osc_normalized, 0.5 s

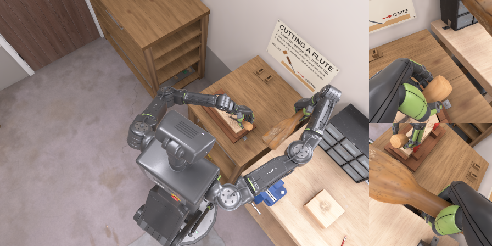R 595 -312 1098, -19 -36 -91, 22 89 -40, 0, tips 15 46 121, 22 48 125, 5 42 121, -12 47 122, -27 47 108. L 473 -101 985, -20 -39 -90, -91 41 3, 32, tips 16 -22 124, 22 -70 125, 4 -68 125, -13 -63 121, -27 -66 109. Base. Camera -173 -203 2278, 33 26 -91, 59 -81 -2

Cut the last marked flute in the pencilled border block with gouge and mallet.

[0.081, 0.165, -0.101, 0.023, -0.070, -0.097, 1.00, 0.000, 0.000, 0.000, 0.000, 0.000, 0.000, 0.000, 0.000, 0.000, 0.000, 0.000, 0.000, 0.000, 0.000, 0.000, 0.003, 0.000, -0.010, 0.000, 0.000, 0.000, 0.64, -0.007, -0.001, 0.006, 0.000, 0.000, 0.000, 0.000, 0.000, 0.000, 0.001, 0.009, -0.005, 0.000, 0.000, 0.000, 0.000, 0.000, 0.000]
